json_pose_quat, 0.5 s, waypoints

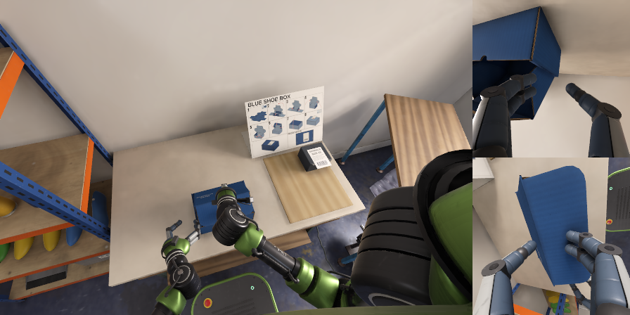R 406 -69 217, 33 -4 -94, -93 13 -34, 45, tips 0 -32 146, 12 31 147, -12 29 146. L 395 91 138, 78 -35 -52, 39 92 -4, 46, tips 0 32 145, 12 -31 147, -12 -31 146. Base. Head -16 56. Camera 98 -18 972, 54 -16 -83, -28 -96 0
{"right": {"position": [0.406, -0.069, 0.217], "rotation": [0.114, -0.648, 0.742, -0.127], "gripper": 0.045, "thumb": [0.000, -0.032, 0.146], "index": [0.012, 0.031, 0.147], "middle": [-0.012, 0.029, 0.146]}, "left": {"position": [0.395, 0.091, 0.138], "rotation": [0.478, 0.162, 0.856, -0.115], "gripper": 0.046, "thumb": [0.000, 0.032, 0.145], "index": [0.012, -0.031, 0.147], "middle": [-0.012, -0.031, 0.146]}, "base": [0.000, 0.000, 0.000], "head": [-0.281, 0.977]}

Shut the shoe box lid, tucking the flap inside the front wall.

{"right": {"position": [0.407, -0.069, 0.217], "rotation": [0.115, -0.647, 0.743, -0.127], "gripper": 0.046, "middle": [-0.012, 0.030, 0.147]}, "left": {"position": [0.438, 0.131, 0.158], "rotation": [0.207, 0.079, 0.937, -0.271], "gripper": 0.045, "index": [0.012, -0.032, 0.147], "middle": [-0.012, -0.030, 0.147]}, "base": [0.000, 0.001, 0.000], "head": [-0.263, 0.983]}
